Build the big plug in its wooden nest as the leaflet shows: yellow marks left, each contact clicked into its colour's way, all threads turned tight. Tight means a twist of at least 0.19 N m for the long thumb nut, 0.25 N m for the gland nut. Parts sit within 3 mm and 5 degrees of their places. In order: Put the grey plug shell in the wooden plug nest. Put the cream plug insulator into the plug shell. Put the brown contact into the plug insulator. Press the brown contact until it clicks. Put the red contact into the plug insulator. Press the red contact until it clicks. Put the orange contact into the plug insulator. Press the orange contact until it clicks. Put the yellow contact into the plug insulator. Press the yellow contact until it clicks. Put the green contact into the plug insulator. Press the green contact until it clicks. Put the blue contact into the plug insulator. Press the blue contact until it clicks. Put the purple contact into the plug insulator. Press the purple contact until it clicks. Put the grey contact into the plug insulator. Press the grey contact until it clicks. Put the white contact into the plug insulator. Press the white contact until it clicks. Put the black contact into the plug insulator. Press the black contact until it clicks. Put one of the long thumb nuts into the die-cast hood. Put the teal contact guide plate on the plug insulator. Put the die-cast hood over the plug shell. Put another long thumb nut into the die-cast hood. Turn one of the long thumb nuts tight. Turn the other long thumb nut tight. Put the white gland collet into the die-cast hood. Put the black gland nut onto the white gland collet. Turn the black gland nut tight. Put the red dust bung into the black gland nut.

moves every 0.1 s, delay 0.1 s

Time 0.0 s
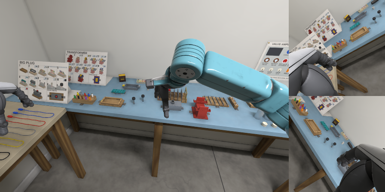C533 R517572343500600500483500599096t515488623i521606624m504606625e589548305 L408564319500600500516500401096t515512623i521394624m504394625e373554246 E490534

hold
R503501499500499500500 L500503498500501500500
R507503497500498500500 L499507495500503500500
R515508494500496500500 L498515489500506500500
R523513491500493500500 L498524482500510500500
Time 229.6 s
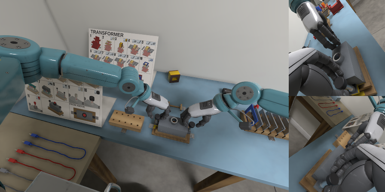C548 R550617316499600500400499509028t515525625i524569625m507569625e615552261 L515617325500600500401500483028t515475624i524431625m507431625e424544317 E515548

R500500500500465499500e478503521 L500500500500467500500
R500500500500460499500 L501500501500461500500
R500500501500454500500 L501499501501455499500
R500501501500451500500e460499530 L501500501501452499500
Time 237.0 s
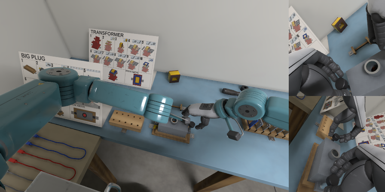C548 R550617316500600500419500559028t515525625i524568625m506568625e620552255 L515617326500600500495500400027t516474624i524432625m506432625e442563315 E515548

L500500500500501500500i500505500m500504500
Lt499496500
L500500500500501500500t499499500i500505500m500504500
Lt500501500i500505500m500504500
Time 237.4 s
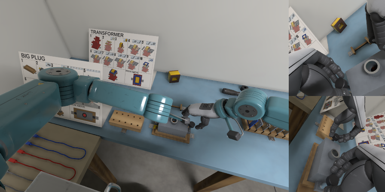C548 R550617316500600500420500559028t515525625i524568625m506568625e620552255 L515617326500600500493500400020t515472624i524437626m506436625e442563315 E515548

L500500500500501500500t500498500i500501500m501500500
L500500500500509500500t501490498i499503499m500502499e492494502
L499501499500529500500t501483495i498505497m500505497
L499500500499546500500t501482494i498508497m499507497e461481502
L499500500499553500500t500482494i499510497m500508497
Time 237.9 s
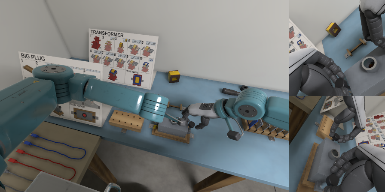C548 R550617316500600500420500559028t515525625i524568625m506568625e620552255 L515618326499600500466500406017t517469624i524437625m506437625e432558316 E515548

L500500500500553500500t498483495e467477499
L500500500500550499500
L500500500499546499500t495484495e492467504
L500500500499539499500
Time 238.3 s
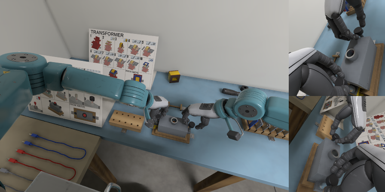C548 R550617316500600500420500559028t515525625i524568625m506568625e620552255 L515618325499600500411499455015t520468624i525438625m506437624e423547316 E515548

L500500501500533500500
R500500500 L500500500500499500500t492485495e500501500
hold
hold
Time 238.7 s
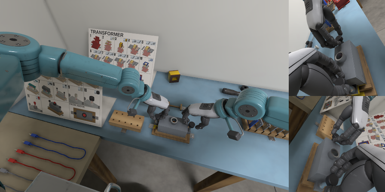C548 R550617316500600500420500559028t515525625i524568625m506568625e620552255 L515617325499600500403499474015t520468624i525438625m506437624e424544317 E515548

hold
hold
L500500501500500500500t495486496i498508498
R500500500500499500500 L500500501501499499500t497494498i499503499m500503499
Lt500501500i500499500m500499500
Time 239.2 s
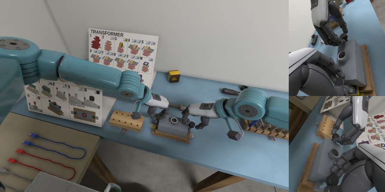C548 R550617316500600500419500559028t515525625i524568625m506568625e620552255 L515617326500600500404500472016t519469624i525438626m506437625e424544316 E515548

R500500500500499500500 L500500501500499500500
Lt500501500i500498500m500498500
Lt499502500i500498500m500498500
Lt499503500i500497500m500496500
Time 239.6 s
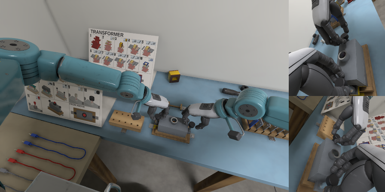C548 R550617316500600500419500558028t515525625i524568625m506568625e620552255 L515617326500600500404500471020t520471624i525436626m506435625e423544316 E515548

Lt499503500i500497500m500497500
Lm500499500
Rt500504500i500498501m500498501 Lt496497500i499504500m500502501
Rt500506500i500496501m500496501 Lt496495500i499506500m500504501
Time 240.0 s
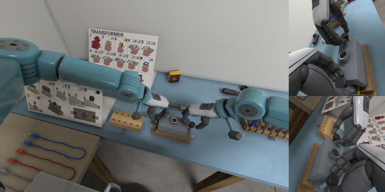C548 R550617316500600500419500558027t515526625i524568625m506568625e620552255 L515617326500600500404500471025t518473624i525434626m506433625e423544316 E515548

Ri500495500m500495500 Li499506500m500504500
Rt500505500i500493500m500494500 Lt499501500i499502500m500506500
Rt500500499i500493500m500499500 Lm500506500
Rt501507498i499497499m500497498 Lt500494499i499506499m500502499
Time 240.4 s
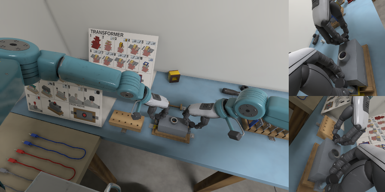C548 R550617316500600500419500558019t515529625i525562626m506564626e620552255 L515617326500600500404500471020t516473625i524437626m506437626e424544316 E515548

Rt502520493i498492496m499491495 Lt501481494i499511496m500506496
Rt503531488i497487494m499486493 Lt502470489i498516494m500511494
Rt503524492i498489496m499489496 L499500500500502500500t502475491i498514495m500510495
Rt503524492m500489496 L500500500500509500500
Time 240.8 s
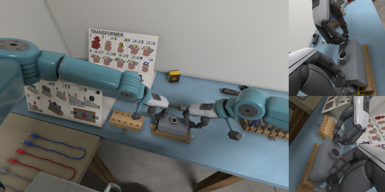C548 R550617316500600500419500558016t515531624i524562625m506563625e620552254 L515617326500600500404500472016t516470624i525439626m506438625e423544316 E515548

Rt503524491i498488496 L500500500500517500500t502477492
Rt503525491m500488495 L500500500500520500500t502474490i497515494m499511495
L500500500500521500500t501471488i496517493m499512494
Rt503526490i497487496 L500500500500522500500t500468486i496519492m499513494
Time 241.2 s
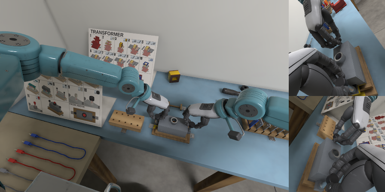C548 R550617316500600500419500558016t515531624i524562625m506563625e620552254 L515617326500600500400500498015t520469624i525438626m505440624e425541317 E515548

Ri497487495m500487494 L500500499500521500500t498469486
Rt503527489 L500499499500516500500t496469487
Rt503528489i498486495 L500499499500511500500m501511495
L500499499500508500500
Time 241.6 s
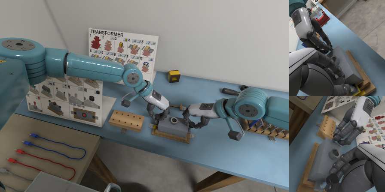C548 R550617315500600500419500558016t515531624i524562625m507563625e620552254 L515617326500600500402500521013t522468624i525438626m504441624e427545317 E515548

Rt504531486i497485494m499485493 L501499499500508500500t493470487i496520492
Rt504532486i497484494 L500499499500508500500
L500499499500508500500
R500500500i497484494 L500500500500499500500t491470487
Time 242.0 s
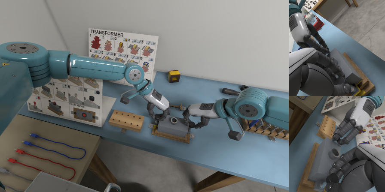C548 R550617316500600500419500558016t515531624i525562625m506563625e620552254 L515617326500600500405500531013t523468624i525438626m505441624e428547317 E515548

hold
Lt490470487
L500500500500501500500
hold
Lt491474489i497517494m501509495
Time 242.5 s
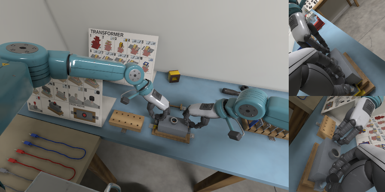C548 R550617316500600500419500558016t515532624i525562625m506563625e620552254 L515617326500600500404500528013t522468624i525438626m505440624e427547317 E515548

R500500500500502500500 Lt495489497i499507498m501504498
R500500500500506500500 Lt500501500i500499500m500499500
R500500500499511500500
R500500500499516500500 Lt499502500i499498500m499498500
R500500501500520500500 Lt499502500i500498500m500498500
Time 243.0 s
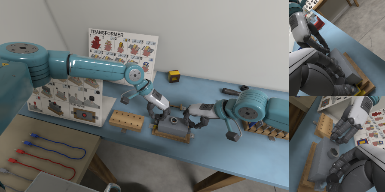C548 R550617315500600500426500567016t513532624i525561625m507563625e621552254 L515617326500600500404500528017t523470624i525436626m505439625e428547317 E515548

R500500501501521500500 Lt498504500i500495500m500496500
R501500500500520500500 Lt495507500i499494499m501492500
R501500501500520500500t511531486m499482492 Lt495505500i499496499m501491500
R501500501500516500500 Lt495503500m501495500
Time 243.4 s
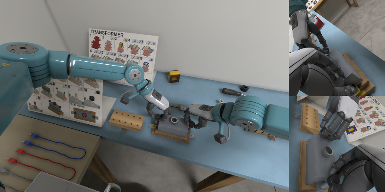C548 R550617315500600500448500586015t508532623i525560625m507565625e620556253 L515617326500600500404500529028t520475624i524431625m505433625e428547317 E515548

R501500501500511500500t514531487m498481492 Lt497500500
R501500500500508500500 Lt498500500
R501500500500508500500
R501500501500507500500t515531486 Lt499500500
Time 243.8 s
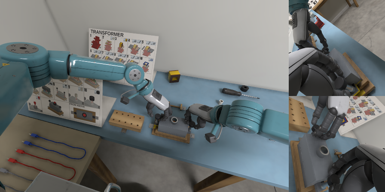C548 R549617315499600500462500593015t508532623i525560625m507565625e619559253 L515617326500600500404500529032t516476624i524430625m506429625e428547317 E515548

R501500501499507500500
R501500500499507499500t516532486m498481491
R501500500500507499500
R500500500500500500500t517532486
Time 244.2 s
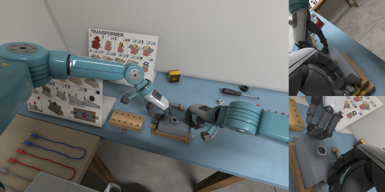C548 R549617316500600500471500596015t509532623i525560625m507565625e618560253 L515617326500600500404500529032t515477624i524430625m506429625e428547317 E515548

hold
hold
R500500501500500500500
Rt517532485
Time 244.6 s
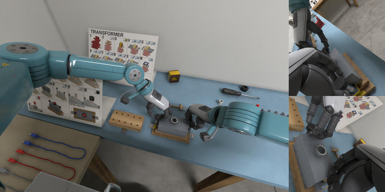C548 R549617316500600500470500595015t511532624i525560625m506564625e619560253 L515617326500600500404500529032t515477624i524430625m506429625e428547317 E515548

Rt514528488i497487495m499484493 Lt500503500i500497500m501498500
Rt506512497i498495498m500493498
Rt499500500i500501500m500501500
Rt499499500
R500500500t500499500i500502500m500502500
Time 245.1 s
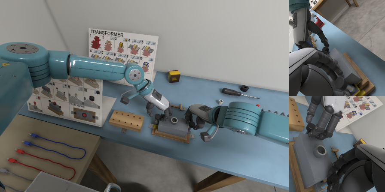C548 R549617316500600500470500595018t511530624i525561625m506565626e619560253 L515617326500600500404500529037t515479624i524427625m507427625e428547317 E515548

Rt500499500i500502500m500502500
Rt501496500i500505500m500505500
Rt503489500i499512500m500510500
Rt504491500i499510500m500507500
Rt503495500m500503500
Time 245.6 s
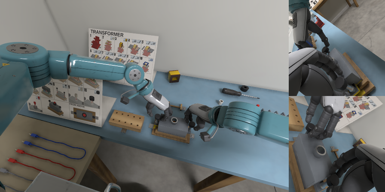C548 R549617316500600500470500595033t512523624i525570625m506573626e619560253 L515617326500600500404500529037t515479624i524427625m507427625e428547317 E515548

Rt502499500
Ri499500500
hold
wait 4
R500496500 L500497500
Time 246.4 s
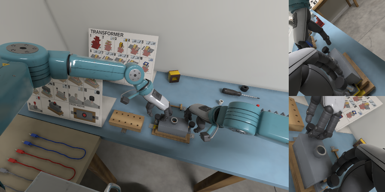C548 R549617316500600500470500595038t515520624i524573625m506574625e619560253 L515617326500600500404500529037t515479624i524427625m507427625e428547317 E515548

R500492500 L500492500
R500486500 L500485500
R500481500 L500480500
R500481500 L500481500
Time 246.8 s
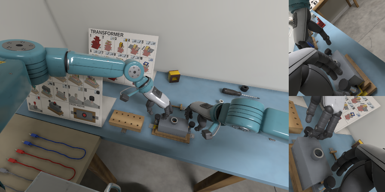C548 R549612316500600500470500595038t515520624i524573625m506574625e619557254 L515612326500600500404500529037t515479624i524427625m507427625e427544317 E515548

R500487500 L500487500
R500493500 L500494500
L500498500
hold
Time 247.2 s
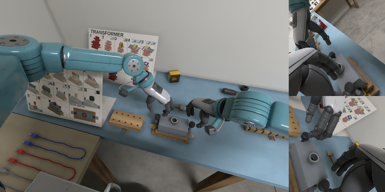C548 R549608316500600500470500595038t515520624i524573625m506574625e620555254 L515608326500600500404500529037t515479624i524427625m507427625e426542317 E515548

hold
L500494500
L499486500
L496475501500497500500e493483499
L489469501500493500500
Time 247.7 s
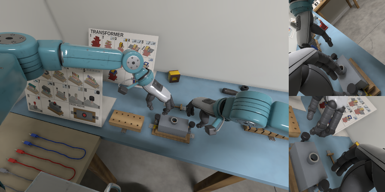C548 R549608316500600500470500595038t515520624i524573625m506574625e620555254 L514600326500600500403500526037t515479624i524427625m507427625e424539317 E515548

L472476501500486500500
L454488502500480500500
L446494503500478500500e445489474
L446495503499478500500e449490470
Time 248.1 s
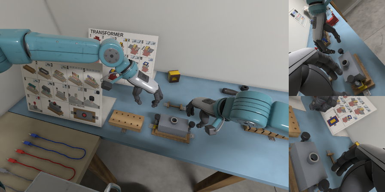C548 R549608316500600500470500595038t515520624i524573625m506574625e620555254 L497595327500600501400500501037t515479624i524427625m507427625e406532309 E515548

L447495503499478500500e452496466
L446495503500478500500
L446496503500478501500
L446495503500478501500
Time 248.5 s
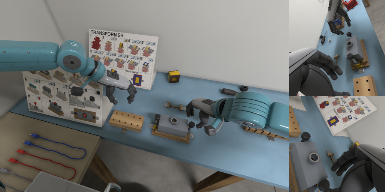C548 R549609316500600500470500595038t515520624i524573625m506574625e620556254 L474594328501600500405501468037t515479624i524427625m507427625e386533293 E515548

L446495503500478501500
L447494504500478501500
L451495504500479500500
L457496503500482500500
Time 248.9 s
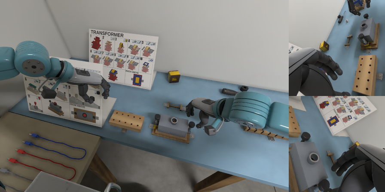C548 R549609316500600500470500595038t515520624i524573625m506574625e620556254 L452591330501600501420501440037t515479624i524427625m507427625e374537274 E515548

L469498501499487501500
L482498501499493501500e495506486
L492499501500497501500e499505494
hold
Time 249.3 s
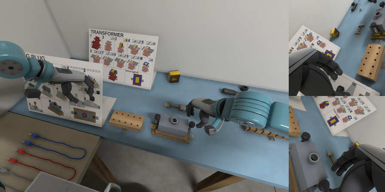C548 R549608316500600500470500595038t515520624i524573625m506574625e620555254 L442590330500600500429500430037t515479624i524427625m507427625e371538266 E515548

L500500500500500500500
hold
hold
Rt500497501i499505502m500496498
Rt500487502i497516503m499483487
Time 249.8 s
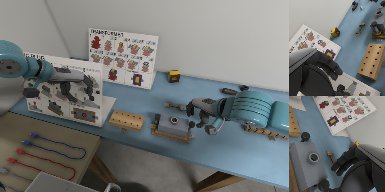C548 R549608316500600500470500595039t515519624i523574626m506573625e620555254 L442590330500600500429500430037t515479624i524427625m507427625e371538266 E515548

Rt501476500i496525500m499471467
Rt501474498i493524497m500476458
Rt500479497i494517496m501488464
Rt500488498
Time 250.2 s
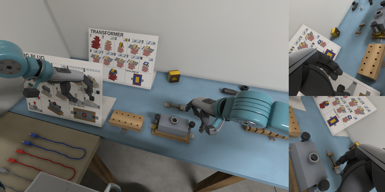C548 R549608316500600500470500595065t515493624i517602625m506544583e620555254 L442590330500600500429500430037t515479624i524427625m507427625e371538266 E515548

Rm500499492
Rm500500497
R501500501t500503501i500498501
R505500504500501500500t500508502i500492502
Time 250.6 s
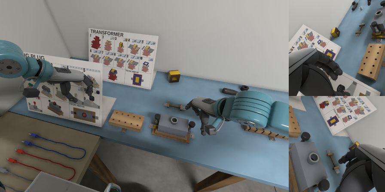C548 R549608316500600500470500595071t515488623i515605624m506544575e620555254 L442590330500600500429500430037t515479624i524427625m507427625e371538266 E515548

R511500509500503500500t500514501i500489501
R520500516500505500500t500514501i500488501
R529500524500508500500t500510499i500493499e504493497
R536500530500510500500t500510499i500492499
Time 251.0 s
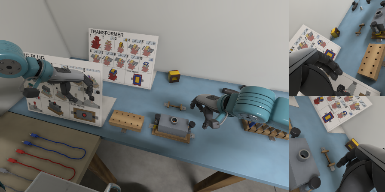C548 R558608322500600500477500597049t515503625i515591626m506544574e621554253 L442590330500600500429500430037t515479624i524427625m507427625e371538266 E515548

R540501533500511500500t500511500i500490500
R542501534500511500500t500513500i500488500
R542500535500511500500t500512500i500488500
R541500535500511500500t500510500i500489500
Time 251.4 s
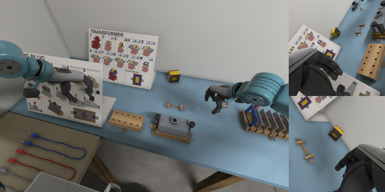C548 R575608337499600499493501600029t515517624i515578626m506544574e620553254 L442590330500600500429500430037t515479624i524427625m507427625e371538266 E515548

R541501534501511499500t500502500i500496500
R542500534501511499500t501512498i501486497m500500497e491496513
R541501534501511500500t500501500i500498500m500499500e489496515
R540505533501512500500t500505499i500493499
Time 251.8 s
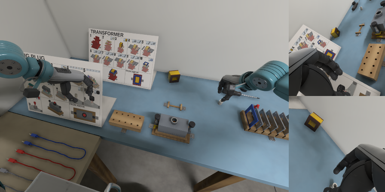C548 R593609352499600500509500600014t516526624i516566624m506544573e616552260 L442590330500600500429500430037t515479624i524427625m507427625e371538266 E515548

R537511530500512499500t499497501i499504501m500500502
R527520522500509499500
R516530513500506499500
R507536506501504499500
